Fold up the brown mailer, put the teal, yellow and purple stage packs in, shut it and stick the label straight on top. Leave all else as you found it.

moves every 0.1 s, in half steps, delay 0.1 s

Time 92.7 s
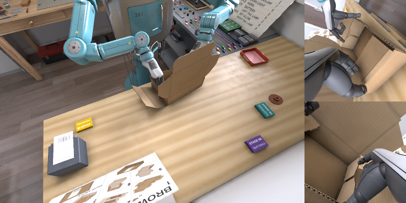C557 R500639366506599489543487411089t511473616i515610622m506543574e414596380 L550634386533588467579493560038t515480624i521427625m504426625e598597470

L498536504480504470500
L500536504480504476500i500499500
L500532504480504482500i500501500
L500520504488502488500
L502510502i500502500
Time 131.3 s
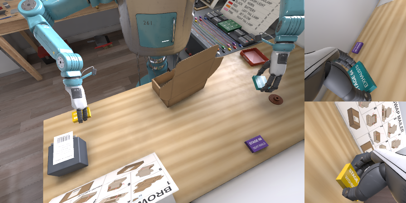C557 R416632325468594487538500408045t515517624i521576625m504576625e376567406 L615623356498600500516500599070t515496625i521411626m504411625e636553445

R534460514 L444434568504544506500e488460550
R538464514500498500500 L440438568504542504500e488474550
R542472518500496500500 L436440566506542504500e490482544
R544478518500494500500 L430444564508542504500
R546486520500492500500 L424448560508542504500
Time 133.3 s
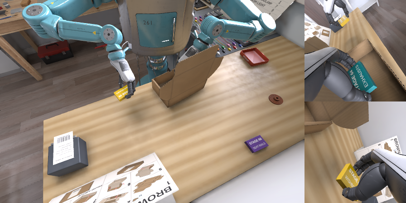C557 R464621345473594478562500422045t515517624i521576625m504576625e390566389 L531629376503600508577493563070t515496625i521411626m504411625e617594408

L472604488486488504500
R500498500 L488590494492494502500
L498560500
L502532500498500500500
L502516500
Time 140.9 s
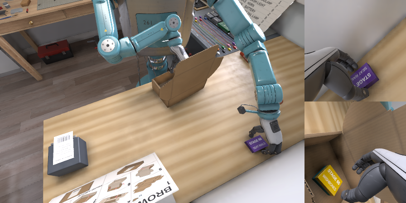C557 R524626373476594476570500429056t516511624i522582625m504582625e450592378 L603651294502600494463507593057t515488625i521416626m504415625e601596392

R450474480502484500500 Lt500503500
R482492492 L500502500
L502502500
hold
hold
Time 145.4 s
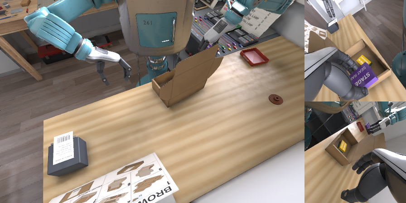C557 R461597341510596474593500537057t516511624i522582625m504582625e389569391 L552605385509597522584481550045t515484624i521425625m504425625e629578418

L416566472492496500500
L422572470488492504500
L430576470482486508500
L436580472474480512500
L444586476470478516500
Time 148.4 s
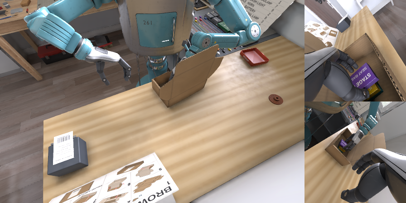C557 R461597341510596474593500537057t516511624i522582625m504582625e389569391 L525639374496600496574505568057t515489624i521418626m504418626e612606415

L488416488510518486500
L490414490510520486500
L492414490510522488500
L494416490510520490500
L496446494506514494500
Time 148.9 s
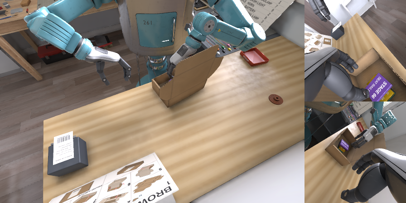C557 R461597341510596474593500537057t516511624i522582625m504582625e389569391 L523617371508600505584491553056t515489624i521418626m504418626e604596395

L498480498
L500498500
hold
B500499501
B498497507
B494492519
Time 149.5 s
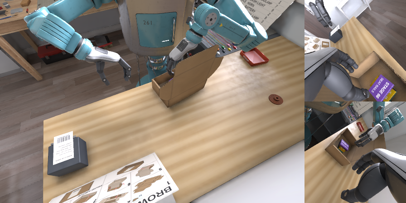C557 R461597341510596474593500537057t516511624i522582625m504582625e389569390 L523614371509599505585490551056t515489624i521418626m504418626e603595394

B490486533
B487481545
B485476556
B483472565
B481470570
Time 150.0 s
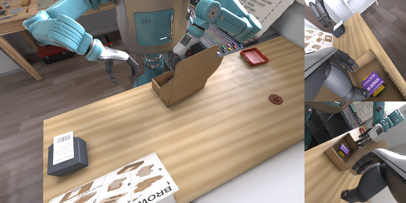C557 R470597342513596476587500549057t516511624i522582625m504582625e392569382 L528614380508600506578490562056t515489624i521418626m504418626e604595414

B480470572
B481470571
B482471568
B484474561
B486478552
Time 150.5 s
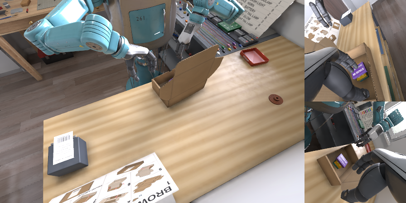C557 R490597349520596481569500573057t516511624i522582625m504582625e404569363 L533614402506600508556490582056t515489624i521418626m504418626e596595460

B489483540
B493489527
B497495513
hold
hold
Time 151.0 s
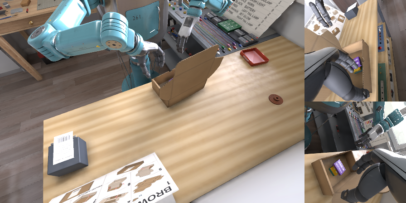C557 R496597352522596483560500580057t516511624i522582625m504582625e409569358 L534614411505600509547490588056t515489624i521418626m504418626e591595472

hold
hold
R508500492498492498500 L522486486492522498500
R516500482498486496500 L544472470486544496500
R522500478498484494500 L556466462484554496500
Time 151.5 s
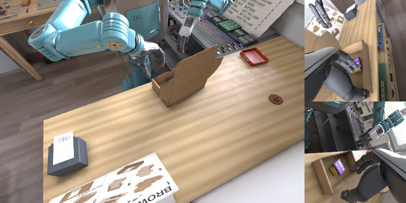C557 R497597351524596483557500582057t516511624i522582625m504582625e411569358 L537612408507600505556492582056t515489624i521418626m504418626e593592473

R522500478498482494500 L556468462482554496500
R520502478496482494500 L554468464482554496500
R520502478496484494500 L554468464482554494500
R520506478498484494500 L554468464482554494500
R520510480498486496500 L554468464482554494500
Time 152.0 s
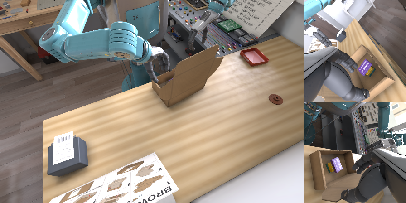C557 R503598346531594485545499589057t516511624i522582625m504582625e418570357 L550604399508599487586499550056t515489624i521418626m504418626e594588472

R520518484498490498500 L552472458482554496500
R518522488498494498500 L548478448482554496500
R514528492 L540492432482554498500
R510530494 L532510422482548498500
R510530496 L516544432488532498500
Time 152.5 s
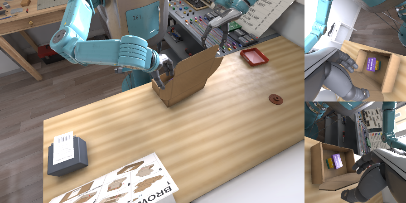C557 R508603342534593487537499593057t516511624i522582625m504582625e426572357 L564598383497594467600502498056t515489624i521418626m504418626e589581455

R510528496 L504568450494516498500
R506516498 L500552474
hold
R500500500
hold
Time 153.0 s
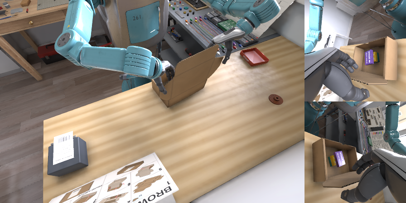C557 R510608341534593487537499593057t516511624i522582625m504582625e427574357 L565608374494593464599502486056t515489624i521418626m504418626e585583450

L500502498
hold
R502500504500514500500 L496500500500486500500
R504500510500540500500e458496498 L488500500500460498500
R504498514498552500500e444498500 L484500504500446498500
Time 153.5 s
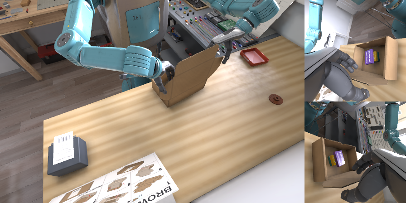C557 R510608341534593486541499591057t516511624i522582625m504582625e426574357 L565608373495593464600501490056t515489624i521418626m504418626e585584451

R500498516500550500500e450500502 L484498510500448500500
R498500518500546500500t500501500 L486498510500452502500
R498500518500548500500t500501500 L484498508500452502500
R502500522500554500500 L480500508500448500500
R508500524500558500500t501502500m499500500 L476500506500442500500t502499500
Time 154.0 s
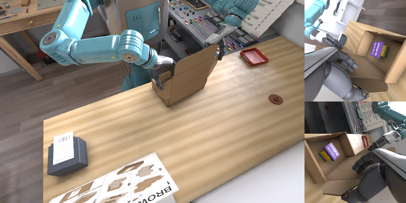C557 R510608346521593470580501560057t514510624i522582625m505582625e413573358 L561608376515593467591500541056t513489624i521418626m505418625e590590463

R514500526500558500500t502502500 L470500502500442500500
R522498530500556500500 L464500496500444500500t503499500
R528498530500546498500t503502500m499502500 L460498492500454500500
R530498528500532498500m499503500 L460498488500468500500t504498500
R528500524502522500500t504503500 L466500486500480500500m499497500
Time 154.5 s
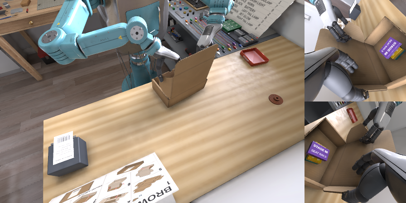C557 R513608352507593464598501520056t513510624i522582625m504581625e416572357 L554608376528593476565500576056t514490624i521418626m504419625e588592461

R524500516502516500500 L474500486500486500500
R516500508 L484500490500490500500
R508500502500504500500 Lt503497500
R492500494500496500500 L508500504502504500500t502496500m500498500
R474500486500486500500 L526500514502516500500
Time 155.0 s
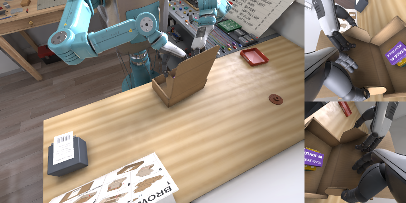C557 R518608355503593464600500508057t515511624i522582625m504583625e422573357 L548608373531593480555500583057t516490624i521418626m504417625e585593456

R464502474500472502500 L542502518500528500500m501500500
R464502464500460502500m501499500 L550502514500540502500m500501500
R472502460500454500500 L548502504500548502500t500498500m500502500
R482500462502452500500t499501500 L540500496500548500500t499500500
R486490476500462500500t498499500 L528490500500536500500t498501500
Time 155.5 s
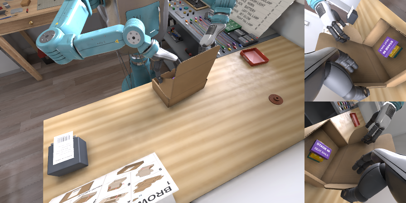C557 R510608347514593466592500539055t517513624i522582625m504583625e412572358 L559608376522593471579500561054t517487624i521418626m504417625e590590464

R484472496e488482500 L514474514500518500500t498502500
R476452512500496500500e476474502 L502452528
R468436520e472468502 L496436538
R472444518500500500500t500499500 L496444534
R486472510 L500474518
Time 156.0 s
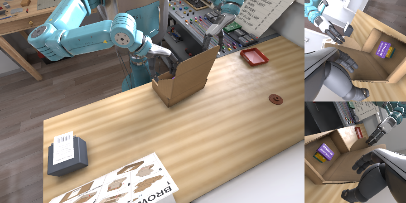C557 R505598348519593468586500551055t515512624i522582625m504583625e408567358 L561598381518593468586500550055t515488624i521418626m504418625e593586465

R496494502
L500500498
hold
L500500500
hold
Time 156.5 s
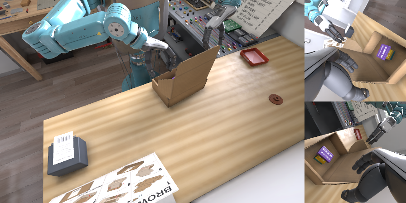C557 R503595349518593468586500550056t515512624i522582625m504583625e406566358 L561595383518593469586500551056t515488624i521418626m504418625e594584466

L502502500
hold
L502500500
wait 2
R498456510t500503500i499497500m500497500 L536502522500496502500t500497500i500502500m500503500
R498414520500504498500t500505500i499495500m500492500 L566504540502492506500t500495500i500504500m500505500
R510412520504522494500m500494500 L566510532508478518500i500504500
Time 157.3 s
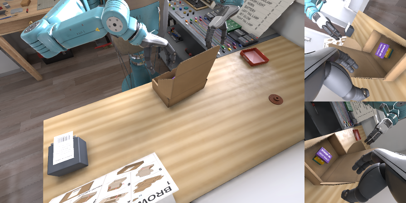C557 R503589350519593468587500550054t515513624i521581625m504581625e407564358 L566595386518593469585501552053t515487624i521418626m504419625e595584469

R520438514510540488500t500505500i500495500m500495500 L546516506514462528500t500496500m500501500
R526466504514552482500t500504500i500495500m500496500 L530520488516454532500t500488499i500508499m500504499
R528482502514558480500t500504500i500495500 L522520482514454532500t499500500i500501500m500501500
R530490502512560480500t500504500 L520522482514454532500t500502500
R530494500512560480500i500498500 L518522482514454532500
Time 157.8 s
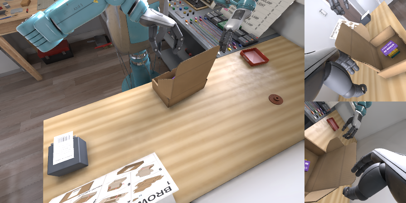C557 R509576353518594470598484510039t515519624i521573625m504573625e409559357 L576600387501599484559512580040t515479624i521425625m504424625e596586475

R530496500514558480500t500501500e530494496 L518520480514454532500t500503500i500499500m500499500
R530496500514558480500t500503500i500497500m500499500 L518522480514454534500
R530494500514560480500t499500500i501500500 L518522482514454534500
R532498500514560480500i500501500 L518522482514454532500
R534498502512560480500t500499500 L518522482514456532500
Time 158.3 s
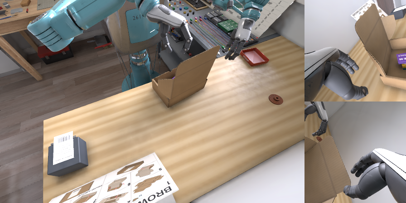C557 R518575353519594472581469450035t515522624i521572625m504572625e422558356 L580606381472596493512511599046t515484624i521423626m504423625e594590475

R542500506512556482500m500501500 L518524482514456532500
R562508516510544486500 L518524484514454532500
R574518522506530490500e598498516 L516522486514456530500e498506502
R550516518502516494500 L510514490508472520500
R518504506
